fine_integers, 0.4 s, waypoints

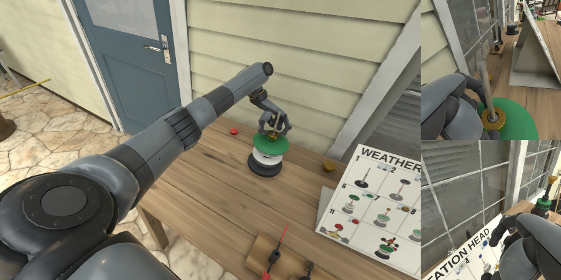R 595 -324 1082, 46 33 -82, 48 -87 -9, 25, tips 17 18 108, 26 74 109, 6 44 75, -13 40 67. L 677 170 917, -40 -24 -89, -60 80 5, 18, tips 17 -22 108, 26 -69 110, 6 -45 64, -14 -42 57. Base. Head 36 44. Camera 117 48 1403, 58 42 -69, 58 -81 0
59485,-32402,108217,-27213,-6611,-8042,2454,1733,1810,10811,2648,7431,10919,560,4397,7493,-1310,4019,6667,67654,17042,91681,8663,-25217,1438,1827,1738,-2192,10801,2593,-6869,10973,560,-4470,6371,-1350,-4227,5658,0,0,0,6218,7682

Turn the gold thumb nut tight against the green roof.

59505,-32409,108198,-27214,-6608,-8038,2484,1743,1816,10811,2660,7435,10915,560,4373,7460,-1332,4065,6644,67612,17041,91581,11142,-24206,1894,2732,1724,-1348,10926,2704,-7683,10959,560,-4370,6771,-1350,-4127,6058,2,0,-4,6214,7682
